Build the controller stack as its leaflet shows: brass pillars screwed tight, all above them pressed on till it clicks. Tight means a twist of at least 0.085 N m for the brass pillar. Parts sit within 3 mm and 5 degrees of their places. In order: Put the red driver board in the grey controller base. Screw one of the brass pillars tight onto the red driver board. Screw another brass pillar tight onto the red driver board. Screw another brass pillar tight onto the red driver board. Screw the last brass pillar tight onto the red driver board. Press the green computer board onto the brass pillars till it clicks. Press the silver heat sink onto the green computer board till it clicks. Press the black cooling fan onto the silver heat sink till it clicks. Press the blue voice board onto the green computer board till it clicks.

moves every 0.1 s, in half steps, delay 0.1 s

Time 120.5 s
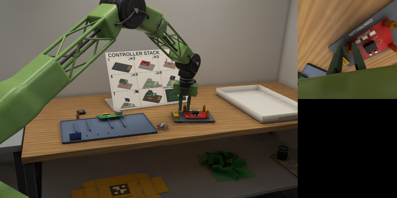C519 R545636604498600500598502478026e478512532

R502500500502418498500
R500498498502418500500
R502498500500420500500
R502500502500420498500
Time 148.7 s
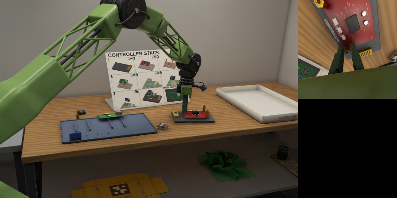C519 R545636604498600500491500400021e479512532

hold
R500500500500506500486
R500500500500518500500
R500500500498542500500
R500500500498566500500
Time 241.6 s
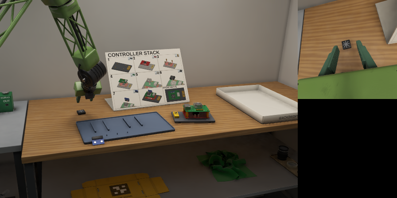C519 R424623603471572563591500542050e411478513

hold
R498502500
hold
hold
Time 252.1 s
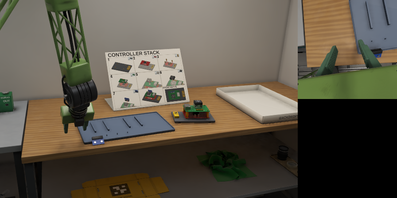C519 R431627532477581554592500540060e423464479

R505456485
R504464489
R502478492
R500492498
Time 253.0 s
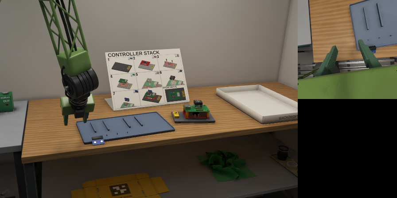C519 R432618529477581554592500539060e417457471

B467520464
B457525455
B453525451
B454522453
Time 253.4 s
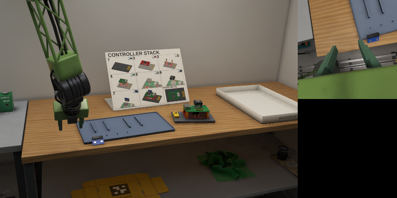C519 R430618515482581556595500530060e409457458

B461517460
B472511472
B487505486
hold
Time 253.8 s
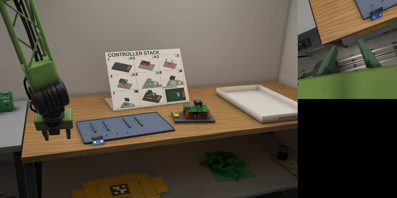C519 R425618495489581558598500518060e398457441

hold
hold
hold
hold
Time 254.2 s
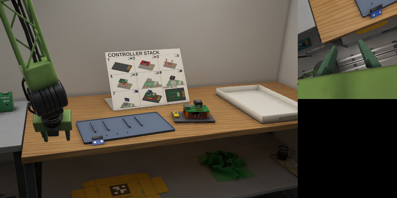C519 R425618494489581558598500518060e398457441

R507500506506486491500
R514500511512470480500
R520500512516458473500
R523498515520448465500
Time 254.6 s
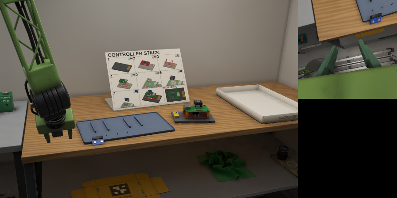C519 R427618496488579561594489532060e399459441

R525498518524446462500
R524500520525448460500
R524500520525448458500
R523500517525450458500
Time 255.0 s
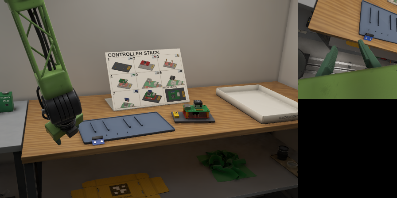C519 R432617500484571568566456561060e406463441

R525500518528452457500
R525498518528452455500
R525500518528454453500
R525498518528454453500
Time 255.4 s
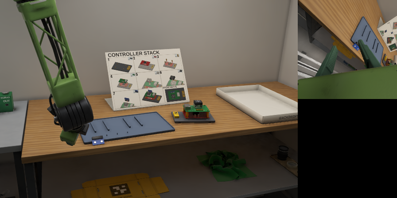C519 R438617503480563575521428566060e414468441

R525498518529456451500
R525500518531458449500
R523500517531460449500
R525498518532460447500
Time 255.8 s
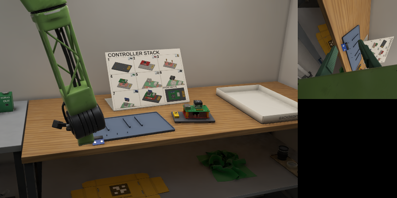C519 R443617507476553581471416546060e421474442

R525498518532462445500
R525500518534464446500
R525500518534466446500
R525498518534468444500
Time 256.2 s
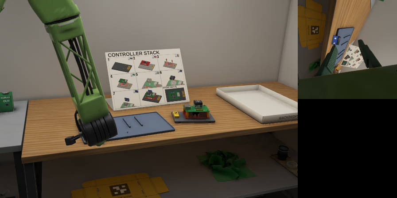C519 R449617511472543585429430512060e428480443

R525498518537470442500
R525500518537472442500
R525502518537474442500
R523502519536476446500
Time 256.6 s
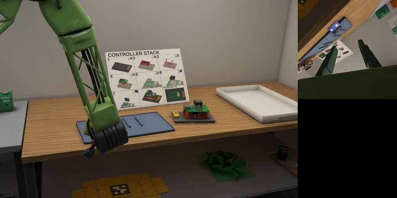C519 R454617515468533589407469478060e435487444

R512514521527482461500
R504520521516490475500
R499514514
R499504504502500498500
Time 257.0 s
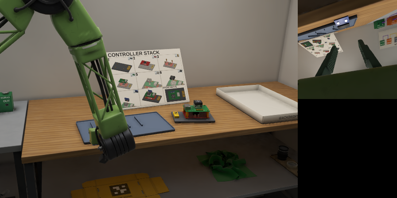C519 R457620520466526590407499464060e440494448

R500500500
R500500500500500500500
R500500500
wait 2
R495518513
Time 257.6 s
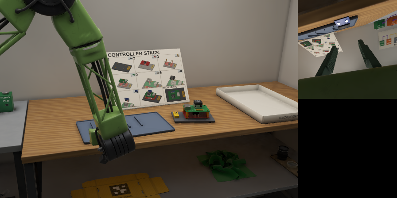C519 R457620520466526590407500464060e441495448

R490536527
R489546534
R489544532
R489544530
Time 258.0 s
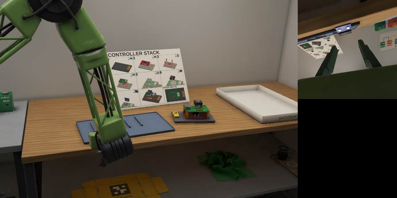C519 R455626525465526590407500464060e443500453

R488542528
R491532523
R494524517
R496512509
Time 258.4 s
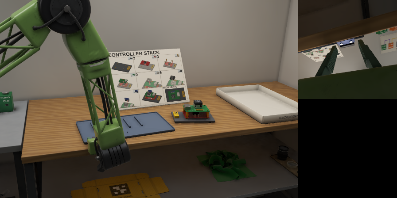C519 R453635531465526590407500464060e446507460

hold
hold
hold
R500500500500500500476
hold
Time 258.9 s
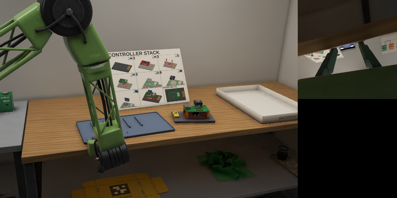C519 R452637532466526590407500464060e446509462

hold
hold
hold
hold
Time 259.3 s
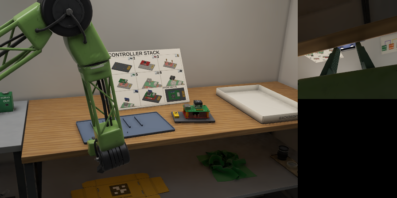C519 R452637532466526590407500464045e446509462

R500498500
R500482500
R500462500
R500456500
R500462500
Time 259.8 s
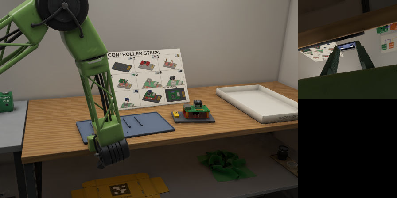C519 R452631532466526590407500465045e444505461

R500478500
hold
hold
R500500500 B501499500
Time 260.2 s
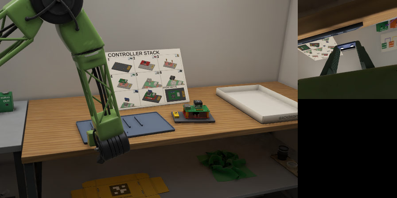C519 R452627532466526590407500464045e441501459

B506498501
B515496501
B525492502
B534488503
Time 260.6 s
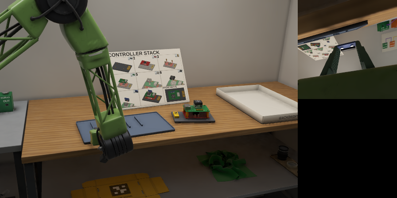C519 R456627534465526590407500464045e444501461

B542485504
B549483504
B555481505
B559480505
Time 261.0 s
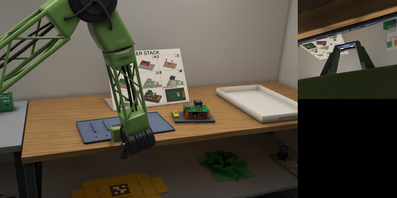C519 R474627541464526590407500463045e461501467

B561479505
B562477505
B561478505
B558479505
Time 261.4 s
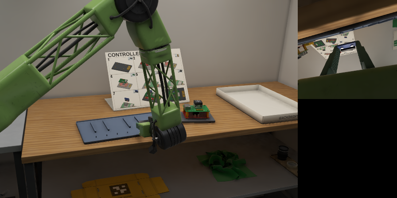C519 R500627552463526589408500462045e487501478

B553480505
B547482504
B540485504
B532488503
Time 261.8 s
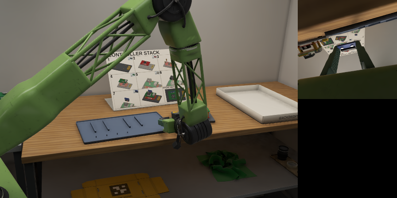C519 R521627561461526589408500460045e511501488

B522491502
B513495501
hold
hold
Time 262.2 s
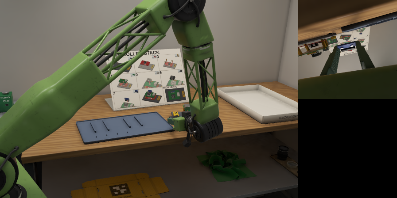C519 R529627565461526588409500460045e521501492

hold
hold
hold
R507496508496486507500
R515492515489470514500
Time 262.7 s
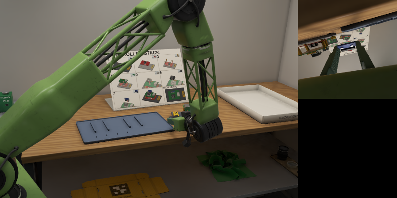C519 R529627565461526588408500460045e521501492

R522490523478458516500
R526486524468450514500
R530486525455448509500
R530488525445452501500
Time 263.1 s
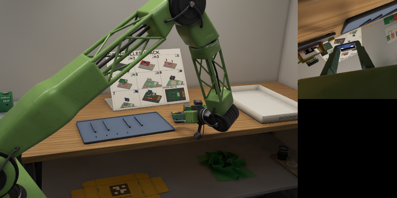C519 R533625569434533568425482436045e522505497

R530488525437456489500
R532490523430462481500
R534490524426472472500
R534490524424478463500
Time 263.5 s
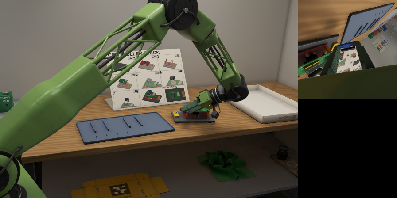C519 R540622574422558521446452431045e518510510

R532488523425486458500
R532490523428492452500
R531488519434496447500
R530488521437500442500
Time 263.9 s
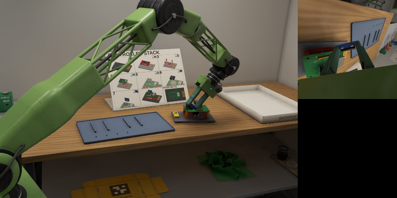C519 R549620579443578474435438457045e509516527

R530486521440502438500
R530488521442504435500
R530490521447506430500
R528492520455504431500
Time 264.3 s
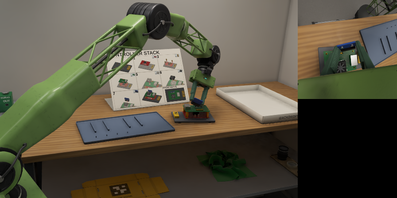C519 R556616583479576438409461484045e499523542

R521510515467502446500
R512526509479500465500
R505524503489500483500
R500508502497500495500
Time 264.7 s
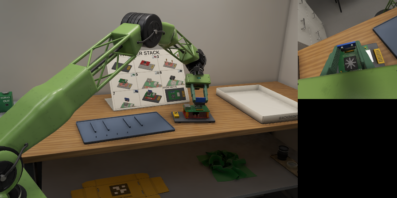C519 R561618587505561421400498492045e494533553

hold
hold
hold
hold
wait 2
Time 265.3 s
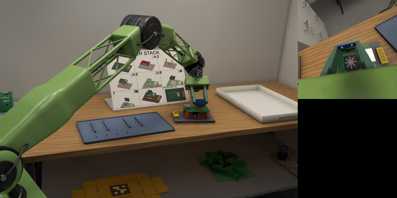C519 R561619587507559420400500492045e494534554

hold
R498500498
R497500497
R498500500
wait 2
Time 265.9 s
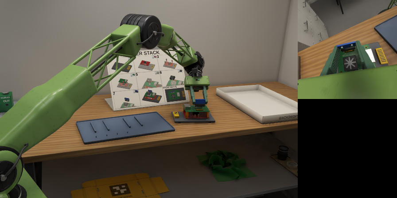C519 R561619587507559420400500492045e493533553

R500512502502502500500
R499524504503504503500
R500524502
R500518500
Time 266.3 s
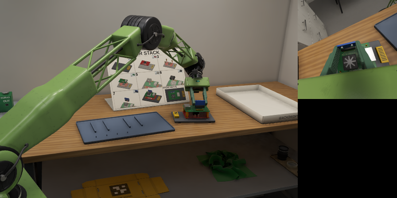C519 R561622587505560421400500493045e494535554

R500514500
R500514500
R498510500
hold
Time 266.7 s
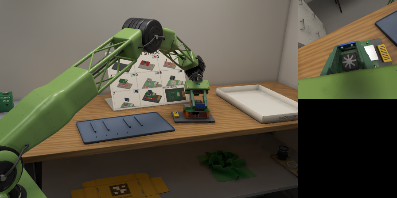C519 R561624587505560420400500494045e495537554

hold
R500504500
R500500500
hold
hold
R498498502
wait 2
R500498500502500502515
R500498500502500502511
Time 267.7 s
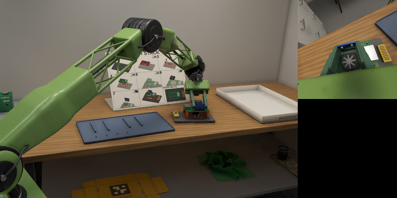C519 R561624587505560420400500494045e495537554

hold
hold
R499488506
R498464518
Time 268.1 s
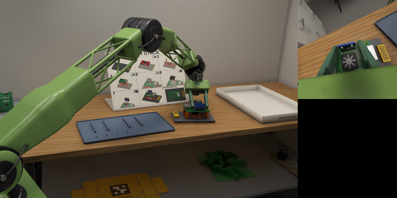C519 R561624587504561421400499494056e495536554

R481450521512510501500
R455454509532530503500
R434466492546548504500
R424486482550562505500
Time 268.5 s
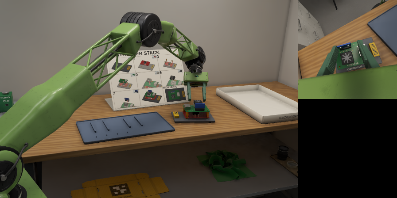C519 R556615591496569428400498503056e493528551

R423498478545572508500
R427500476539578508500
R431502477532582511500
R433498478526584512500
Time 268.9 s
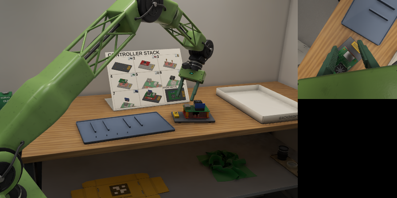C519 R540614586466587464414487550056e493505533

R437498480517586514500
R439498481511586517500
R443498480506586518500
R443498478500586518500
